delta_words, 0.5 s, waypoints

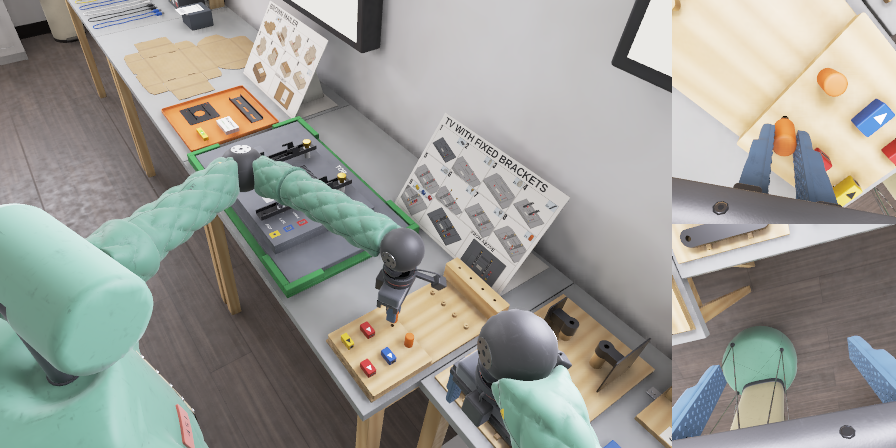R 211 730 334, 0 100 0, 54 0 -84, 110. L 131 954 701, 0 100 0, -46 0 -89, 18. Camera 1019, 0 69 72, 100 0 0

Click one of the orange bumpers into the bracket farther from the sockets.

R right 0 tipaway 0 L left 40 up 80 away 44 close 9
